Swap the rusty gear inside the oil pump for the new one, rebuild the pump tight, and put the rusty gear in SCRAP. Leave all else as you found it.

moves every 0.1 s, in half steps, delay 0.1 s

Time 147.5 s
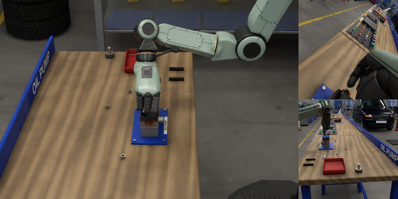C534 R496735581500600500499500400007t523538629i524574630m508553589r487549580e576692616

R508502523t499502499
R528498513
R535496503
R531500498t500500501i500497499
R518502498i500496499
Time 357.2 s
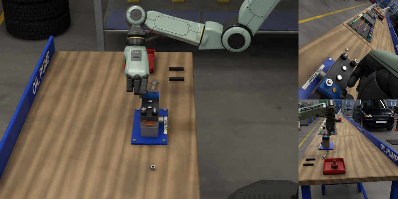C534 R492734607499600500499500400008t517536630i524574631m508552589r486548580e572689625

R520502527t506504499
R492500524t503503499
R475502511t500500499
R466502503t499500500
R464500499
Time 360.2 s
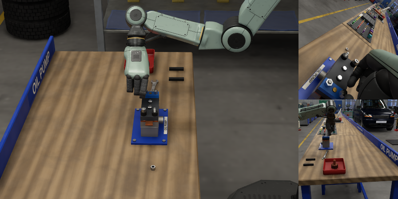C534 R492735607499600500499500400008t517536630i524574631m508552589r486548580e572689625

R520504527t507504499
R494500523t504503499
R475500511t501500500
R466500503t499500500
R464500499
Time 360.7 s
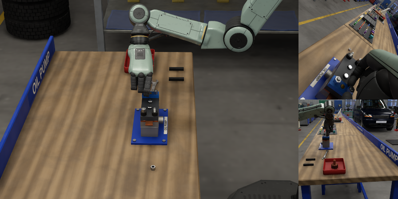C534 R491735611500600500499500400006t523539629i523576631m508552589r486548580e570688626

R480500483t499500500
R499500470
R526500477
R545498493
R538500515
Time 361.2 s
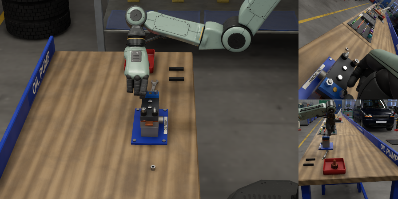C534 R492735607499600500499500400009t517535630i524574631m508552589r486548580e572689625

R523502526t506505498
R505502521
R500502507t501500500
Rt499500500
hold
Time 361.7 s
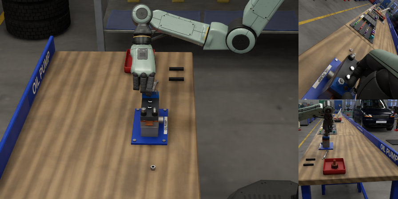C534 R495735611500600500499500400004t523539629i524574631m508552589r486548580e574690626

R499498502
R488498503
R475500504
R467500501
R462500497
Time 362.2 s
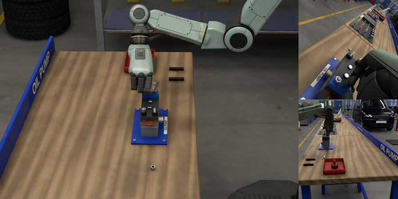C534 R491735611500600500499500400005t522540628i523576631m508552589r486548580e570688626

R477502484
R498500472
R529498477
R545498493
R538502515t504501500
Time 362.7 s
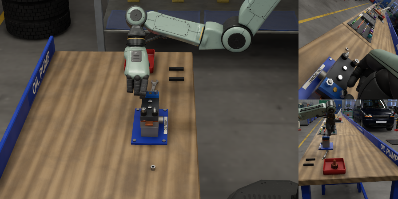C534 R492735607499600500499500400008t517536630i524574631m508552589r486548580e572689625

R520504527t507504499
R494502523
R475500511t501501500
R466500503t499500500
R462500497
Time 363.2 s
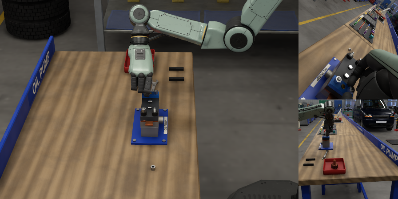C534 R491735611500600500499500400005t523540629i523576631m508552589r486548580e570688626

R479500485
R498498472
R528498475
R545500493
R538502515
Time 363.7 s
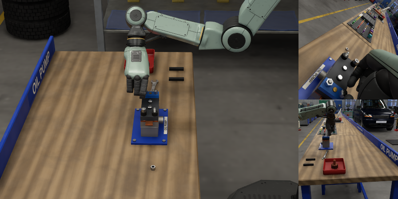C534 R492735607499600500499500400008t517536630i524574631m508552589r486548580e572689625

R520504527t506504498
R494500523
R475500511
R466500503
R464500499t499500500
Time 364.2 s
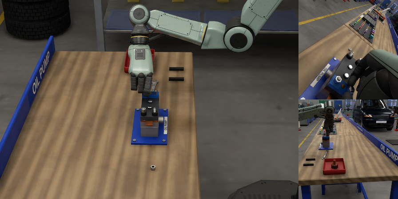C534 R491735611500600500499500400005t523539628i523576631m508552589r486548580e570688626

R480500483
R499500470
R526500477
R545498493
R538500515t504502500
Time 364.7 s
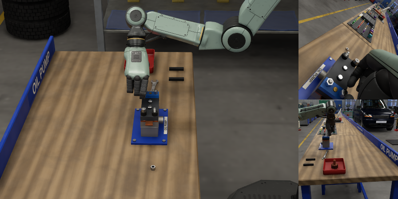C534 R492735607499600500499500400008t517536630i524574631m508552589r486548580e572689625

R520502527t507504499
R494502523
R475502511t500501500
R466500503t499500500
R464500499
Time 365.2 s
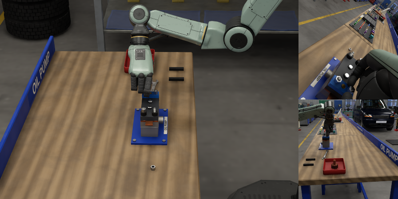C534 R491735611500600500499500400005t523540629i523576631m508552589r486548580e570688626

R479500485
R499498470
R528498475
R545500493
R538502515
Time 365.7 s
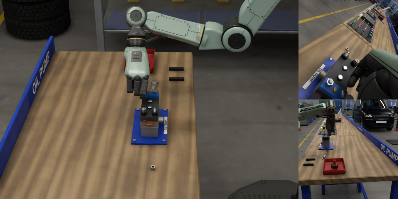C534 R492735607499600500499500400008t518536630i524574631m508552589r486548580e572689625

R520502527t506504498
R492500521
R475502511t500501500
R466502503
R460500501t499500500
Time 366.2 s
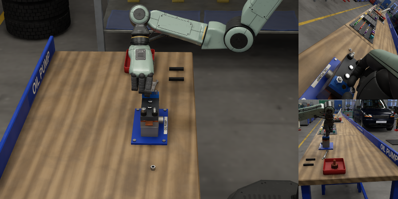C534 R491735611500600500499500400005t523539629i524576631m508552589r486548580e570688626

R479500495
R504498488500504500500
R517498490500518500500
R518500498500530500500
R509500501499522502500
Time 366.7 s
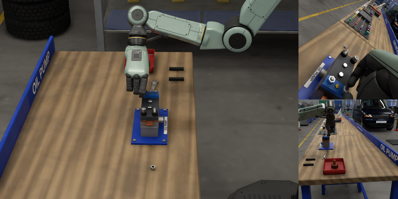C534 R491736609500600500486500401004t522539628i524574631m508552589r486548580e573690625

R502502501
R499502502500502500500
hold
hold
hold
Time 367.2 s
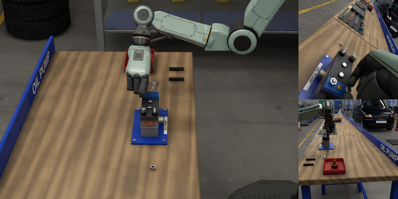C534 R491736610500600500482500402004t522539628i524574631m508552589r486548580e575691625

hold
R498500499t500502500i500496500
Rt500504500i501495500
Ri501495500
Rt500499500
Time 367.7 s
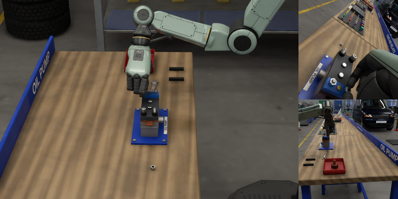C534 R491736610500600500483500402001t522541629i524570631m508552589r486548580e575691625

Rt501506497i501494496m500500499r500500498
Rt502513493i502488492m500500496r500500496
Rt502519490i503483489
Rt502517491i503484491m500500496r500500496
R503500500500512500500t502518491i503483490m500500496r500500497
R503500500500536500500m500500496r500500497
